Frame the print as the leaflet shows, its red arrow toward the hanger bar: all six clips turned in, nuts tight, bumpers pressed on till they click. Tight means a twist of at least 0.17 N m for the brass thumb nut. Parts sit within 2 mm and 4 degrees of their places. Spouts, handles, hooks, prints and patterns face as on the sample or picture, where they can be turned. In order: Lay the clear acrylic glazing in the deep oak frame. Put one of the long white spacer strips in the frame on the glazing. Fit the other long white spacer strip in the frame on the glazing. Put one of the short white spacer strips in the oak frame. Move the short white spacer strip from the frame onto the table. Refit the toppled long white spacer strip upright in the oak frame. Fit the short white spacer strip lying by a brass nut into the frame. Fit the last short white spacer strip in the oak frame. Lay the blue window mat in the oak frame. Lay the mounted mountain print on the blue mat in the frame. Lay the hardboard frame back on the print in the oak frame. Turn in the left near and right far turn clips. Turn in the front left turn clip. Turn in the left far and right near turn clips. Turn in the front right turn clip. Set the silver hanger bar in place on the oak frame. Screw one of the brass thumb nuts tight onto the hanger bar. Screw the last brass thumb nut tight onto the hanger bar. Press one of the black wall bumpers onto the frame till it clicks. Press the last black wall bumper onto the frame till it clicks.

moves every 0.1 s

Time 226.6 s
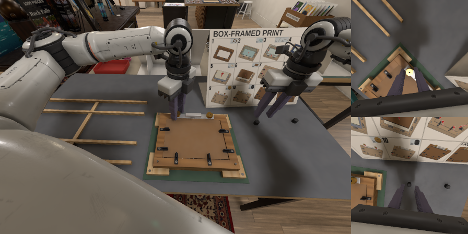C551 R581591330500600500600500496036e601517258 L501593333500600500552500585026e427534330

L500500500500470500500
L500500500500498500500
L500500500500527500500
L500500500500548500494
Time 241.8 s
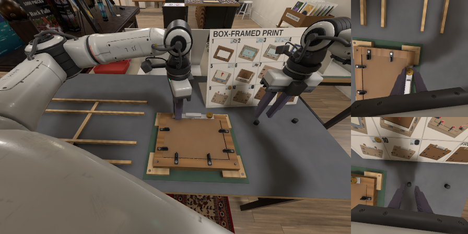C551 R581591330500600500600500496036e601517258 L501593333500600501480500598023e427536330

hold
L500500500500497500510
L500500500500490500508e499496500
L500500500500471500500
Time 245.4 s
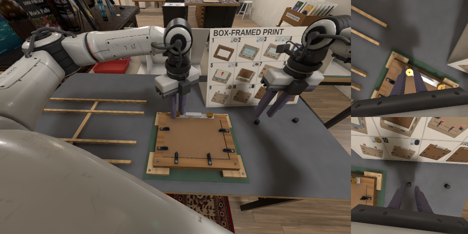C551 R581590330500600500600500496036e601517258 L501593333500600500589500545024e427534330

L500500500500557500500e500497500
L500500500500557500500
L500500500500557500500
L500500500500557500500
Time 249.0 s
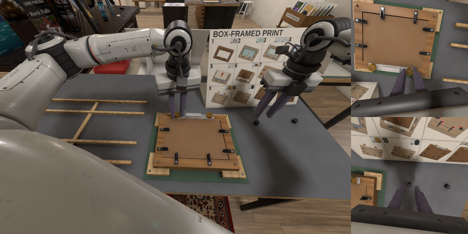C551 R581591330500600500600500496036e601517258 L501594333500600500402500478025e427536330

hold
hold
hold
hold
R500503500 L500493501
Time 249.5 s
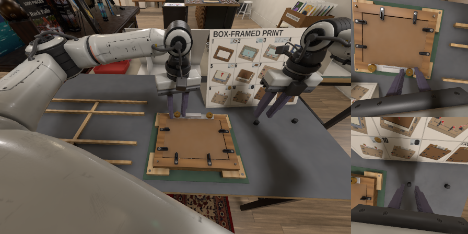C551 R581591331500600500600500496036e601517258 L501593333500600500402500479035e427536330

R500507499 L500486503
R499513499 L502482511
R499518499 L503480523
R500519499 L504485536
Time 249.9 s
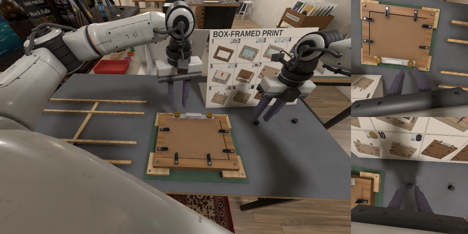C551 R581598330500600500600500496036e601520258 L502585340500600500402500479035e429533331

R501517500 L504491544
R500512500 L504495538
R500507500 L503498527
L501499514
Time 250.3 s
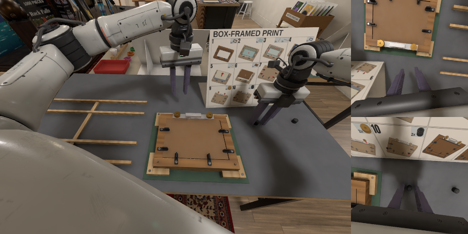C551 R581602330500600500600500496036e602523259 L503583355500600499402499478035e434531331

hold
hold
R500500500500501500464
hold
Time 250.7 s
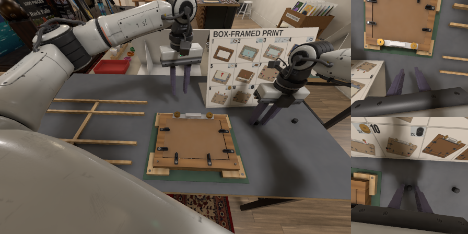C551 R581602330500600500600500495036e602523259 L503583355500600500402500479035e434531331

R500500500500500500500
hold
hold
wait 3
R500492500
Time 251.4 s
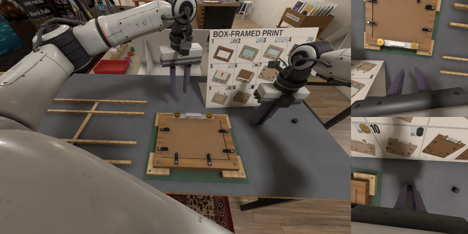C551 R581602330500600500600500496017e602523259 L504583355500600500402500478035e434531331

R500483500
R499473500
R499467500
R500471500
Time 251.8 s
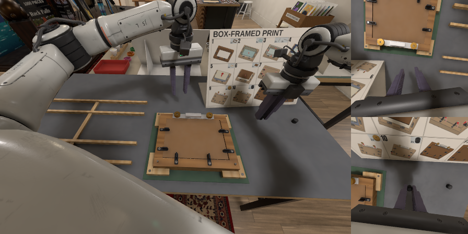C551 R581591330500600500600500496017e601518258 L503583355500600500402500478035e434531331

R500480500
R500489500
hold
hold
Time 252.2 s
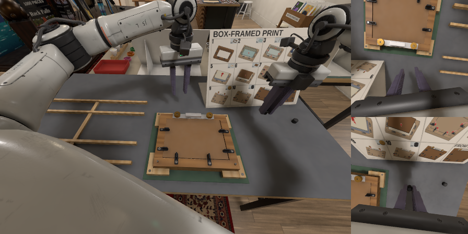C551 R581586330500600500600500496017e601515258 L503583355500600500402500478035e434531331

hold
B500500505
B500500519
B500500537
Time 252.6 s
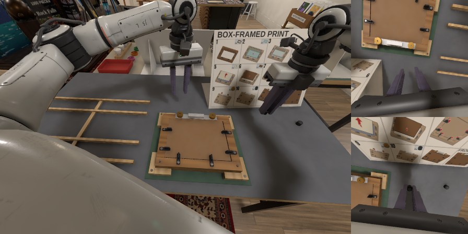C551 R581586330500600500600500496017e601515256 L503583355500600500402500479035e436531332

R498500501 L498500501 B500500550
B500500553
B500500547
B500500532
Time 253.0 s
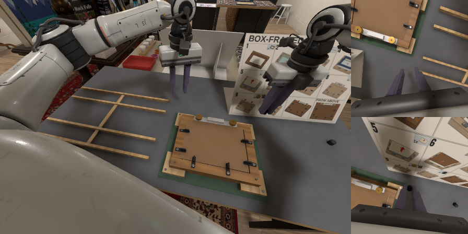C551 R581586330501600500600499496017e601515256 L503583355500600500402500478035e435531332

hold
R502500499 L502500499
hold
hold
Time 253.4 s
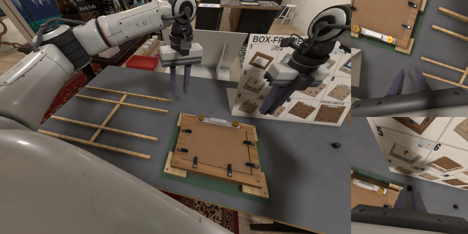C551 R581586330500600500600500496017e601515258 L504583355500600500402500479035e434531331

L499500501
hold
hold
hold
R491500495 L493500514
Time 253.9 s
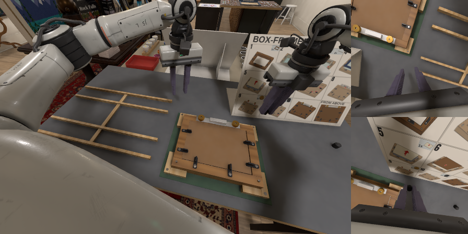C551 R581586330500600500600500495017e601515258 L503583356500600500402500479035e434531331

R480500490 L487500528
R467500483 L485500533
R456500477 L486500530
R451500474 L491500518
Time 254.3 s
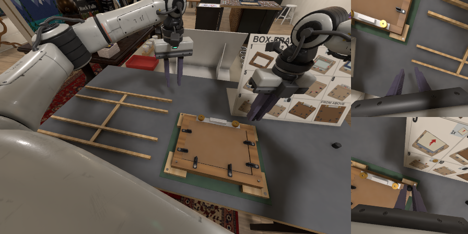C551 R565586321501600501600499496017e601513256 L497583369500600499402500478035e434531331

R450500474
R450500474
R449500473
R449500473
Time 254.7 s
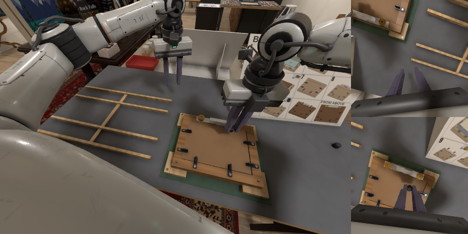C551 R542586310501600500600499496017e597509258 L497583370500600500402500479035e434531331

R450500474e480489510
R449500474
R449500474
R450500474
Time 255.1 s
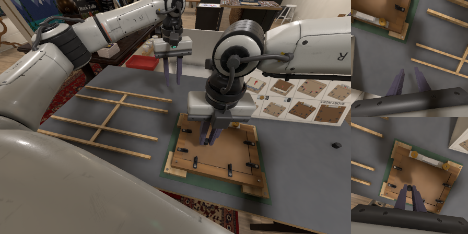C551 R520586298501600500600499496017e587505264 L497583370500600500402500478035e434530331

R451500474
R455501476
R462504480
R476507488
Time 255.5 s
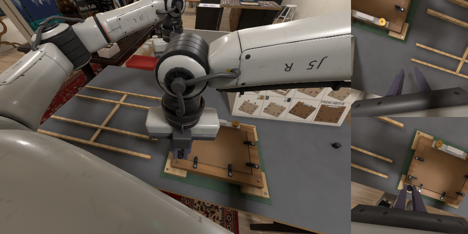C551 R501587288501600500600499496017e573503269 L497583370500600500402500478035e434530331

R489510495
R497509499
R500505500
R501502500
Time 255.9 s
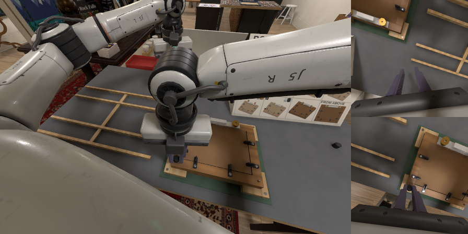C551 R500590288500600500600500496017e570504270 L497583369500600500402500478035e434530331

hold
R500500500
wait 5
R500501500
R500502499
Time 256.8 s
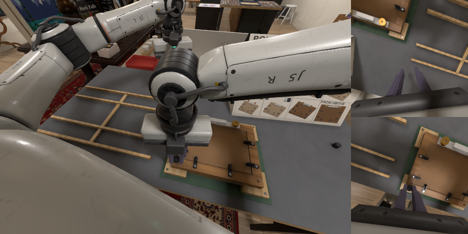C551 R500591288500600500600500496017e570504270 L497583370500600500402500478035e434531331

R500503499500499500500
R500504500500496500500
R500505500500493500500
R500505500500490500500
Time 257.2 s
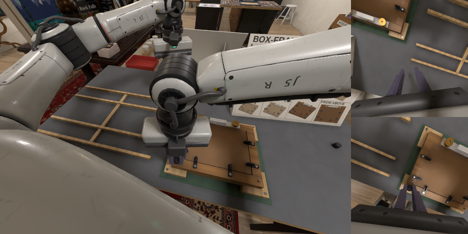C551 R500592288500600500600500503017e570505271 L497583370500600500402500478035e434530331

R501505500500488500500
R501504500500490500500
R500502500500493500500
R500502500
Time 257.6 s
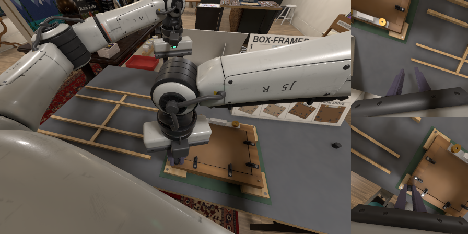C551 R500593288500600500599500517017e571507271 L497583370500600500402500478035e434531332

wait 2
R500504500
R500506500
R500509500
R500512500
R500514500
R500514500
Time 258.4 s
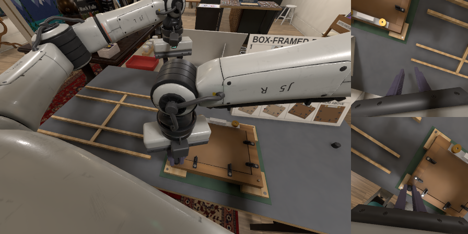C550 R500594288500600500599500517017e570507272 L497583370500600500402500478035e434531332

R500515500
R500514500
R500511500
R500508500
R500504500
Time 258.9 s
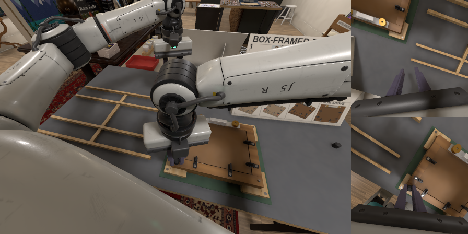C551 R500594288501600500599499517017e571507272 L497583370500600500402500478035e434531332

R500501500500500500515
hold
hold
hold
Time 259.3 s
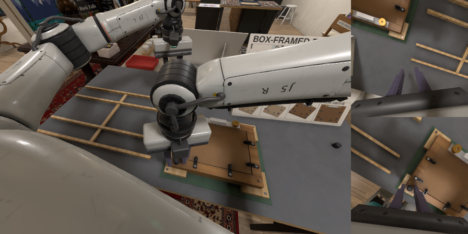C551 R500594288501600500598499517032e571507271 L497583370500600500402500478035e434530331

hold
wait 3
R501492500
R503485500500500501503
R514482502
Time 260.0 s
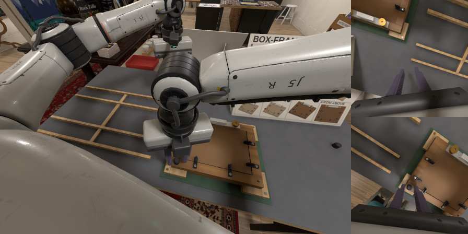C551 R501590288500600500599500517032e572506270 L497583369500600500402500478035e434530331

R529483504
R545489506499499500500
R556497506499498499500
R560501507500498499500
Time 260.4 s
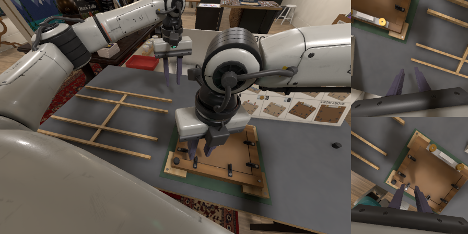C551 R519586290500600500598500519035e588505263 L497583369500600500402500478035e434530331

R561501507
R561500507500499500500e540505468
R561500508500498500500
R561499508
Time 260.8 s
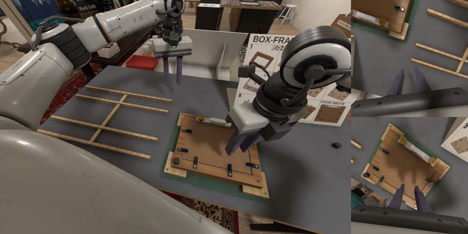C551 R546586293499600501598501521035e607508249 L497583370500600500402500478035e434531331

R561500507499499499500
R561500508
R561500508500498499500
R561501508e514506477
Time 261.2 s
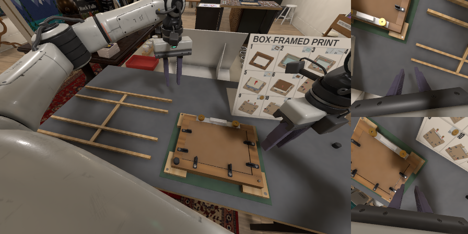C551 R573586296499600500597501523035e617513235 L497583369500600500402500478035e434531331

R561501508500499499500
R561499508500498499500
R561500507
R561500508501499499500
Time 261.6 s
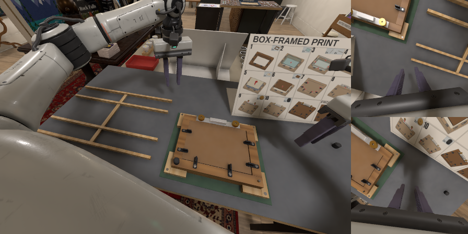C551 R601586300499600500597501525035e622516228 L497583370500600500402500478035e434531331

R560500508501498499500
R560500508500498499500
R560500508
R554502507500499499500e496502511
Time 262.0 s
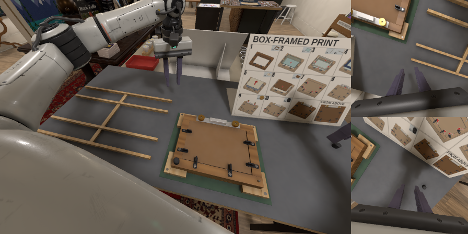C551 R628586303499600500596501527035e622519228 L497583369500600500402500478035e434531331

R545504506501498499500
R528507505
R513511503
R504510503
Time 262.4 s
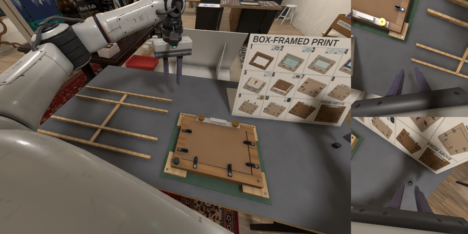C551 R641589304499600500596501528035e621521232 L497583369500600500402500478035e434531331

R501508502500500499500
hold
R499501500
hold
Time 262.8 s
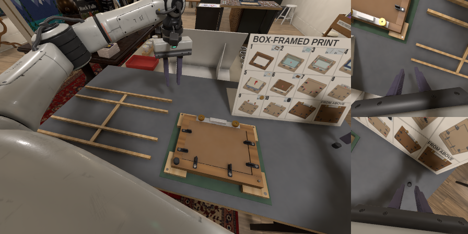C551 R642591305500600500596500528035e621522232 L497583370500600500402500478035e434531331

R500500500
hold
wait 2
R500503500
R500507500
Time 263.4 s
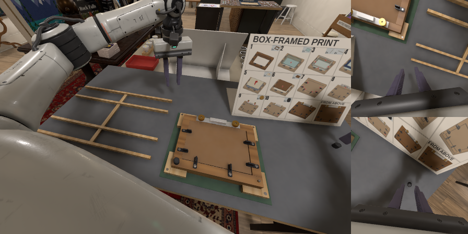C551 R642592305500600500596500528035e621522232 L497583370500600500402500478035e434531331

R501513499
R501518499
R501519500
R500517500
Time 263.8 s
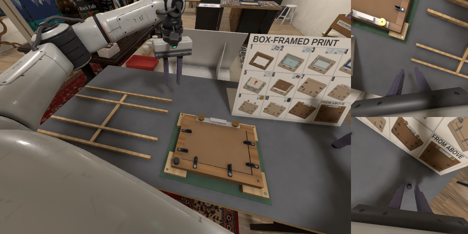C551 R642600304500600500596500528035e621525232 L497583369500600500402500478035e434531331

R500512500
R500507500
hold
hold
R500500500500500500465
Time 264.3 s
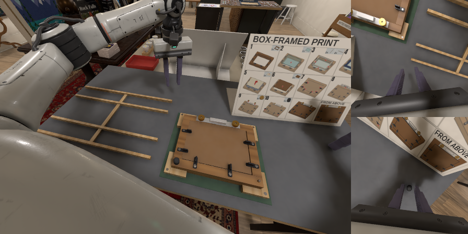C551 R642602304500600500596500528035e622527232 L497583370500600500402500478035e434531331

hold
hold
hold
hold
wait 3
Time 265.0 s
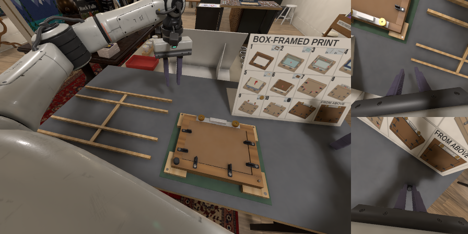C551 R642602304500600500596500528016e622527232 L497583370500600500402500478035e434531331

R500493500
R500484500
R499472500
R495465498
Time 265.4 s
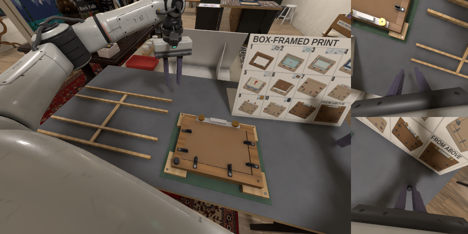C551 R642595304500600500596500528016e621524232 L497583369500600500402500478035e434531331

R484470494
R471480489
R457490484e506490479
R447497481e505491480
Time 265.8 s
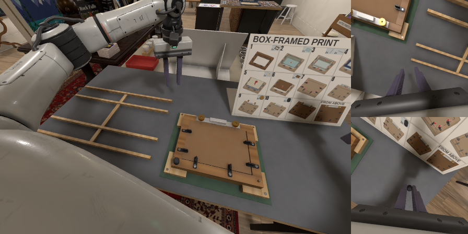C551 R629586300501600501596499528016e623519225 L497583370500600500402500478035e434531331

R443500480
R443501479
R443501479
R442501479
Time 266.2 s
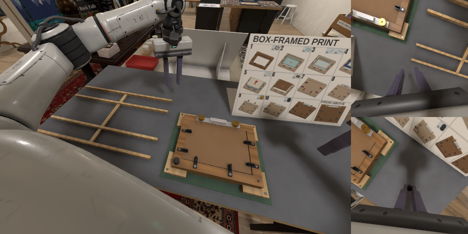C551 R604586291501600501596499528016e625517218 L497583370500600500402500478035e434530331

R442500480
R442500480
R442500480e494490513
R443500480
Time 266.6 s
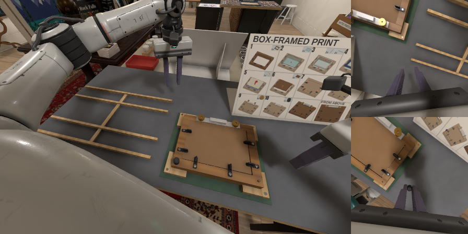C551 R579586282501600500596499528016e623514221 L497583370500600500402500478035e434530331

R445501481
R450503483
R465506488
R480509494
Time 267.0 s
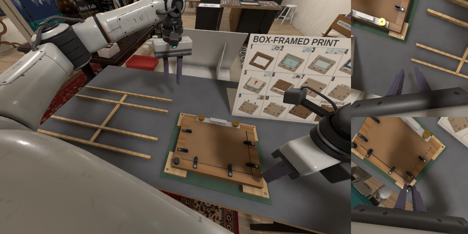C551 R559587274501600500596499528016e619510231 L497583369500600500402500478035e434531331

R491509498
R497507499
R499504500
hold
